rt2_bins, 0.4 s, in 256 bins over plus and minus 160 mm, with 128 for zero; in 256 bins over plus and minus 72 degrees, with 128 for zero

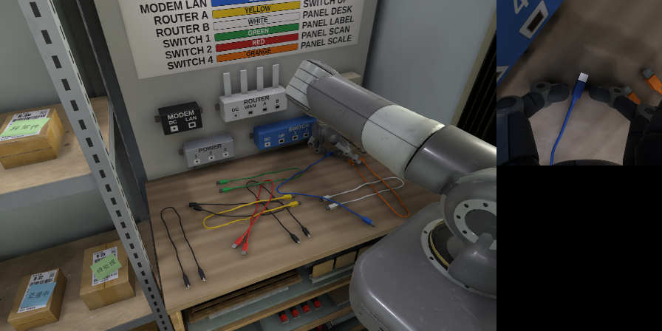R 676 -390 11, 3 -32 -95, -91 -41 11, 26, tips 0 -26 158, 30 124 157, 0 24 160, -30 124 157. Base. Camera 2 438 711, 68 -44 -59, -56 -82 -4

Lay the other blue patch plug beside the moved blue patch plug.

0 119 124 125 128 128 128 210 128 128 128 128 128 128 128 128 128 128 128 128 128 128 128
